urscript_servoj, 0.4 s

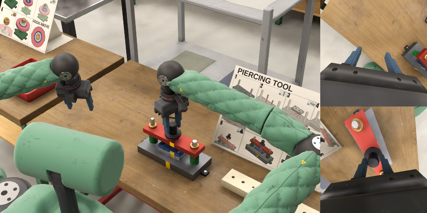R joints 94 19 -81 105 -84 99 -162, 665 112 145, 0 0 -100, -94 35 0, 37. L joints 96 81 -75 133 -92 99 71, 569 430 182, 28 10 -96, 36 -93 0, 68. Torso joints 543. Camera -406 -551 1149, 67 45 -59, 52 -85 -4
servoj([1.6467, 0.3282, -1.4149, 1.8313, -1.4607, 1.7220, -2.8338]) # right
rq_move(168) # right
servoj([1.6690, 1.4153, -1.3079, 2.3174, -1.6080, 1.7268, 1.2415]) # left
rq_move(98) # left
set_torso([0.543])

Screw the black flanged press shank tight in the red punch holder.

servoj([1.6544, 0.3275, -1.4241, 1.8286, -1.4545, 1.7152, -2.5138]) # right
rq_move(210) # right
